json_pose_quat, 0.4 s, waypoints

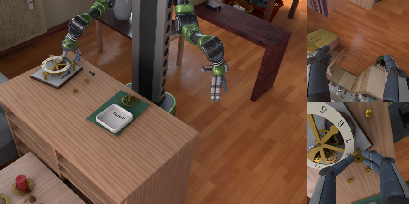R 482 -208 887, -2 0 -100, -84 55 2, 15, tips 0 -16 144, 12 15 146, -12 17 146. L 532 686 1057, 33 34 -88, -94 6 -33, 126, tips 0 75 145, 12 -74 147, -12 -74 147. Base. Camera 1766 919 2073, -68 -31 -67, -45 89 4
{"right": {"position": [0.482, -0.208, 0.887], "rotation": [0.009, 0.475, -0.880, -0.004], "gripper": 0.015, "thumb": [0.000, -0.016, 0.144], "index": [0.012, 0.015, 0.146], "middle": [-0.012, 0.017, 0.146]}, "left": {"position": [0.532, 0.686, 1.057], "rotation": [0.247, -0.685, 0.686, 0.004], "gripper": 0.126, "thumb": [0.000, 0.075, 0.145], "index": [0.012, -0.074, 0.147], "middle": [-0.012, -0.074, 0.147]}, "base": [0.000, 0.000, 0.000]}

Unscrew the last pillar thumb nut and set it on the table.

{"right": {"position": [0.482, -0.207, 0.889], "rotation": [0.002, 0.655, -0.756, -0.002], "gripper": 0.000, "thumb": [0.000, -0.004, 0.139], "index": [0.012, 0.004, 0.142], "middle": [-0.012, 0.005, 0.142]}, "left": {"rotation": [0.247, -0.685, 0.686, 0.003]}}
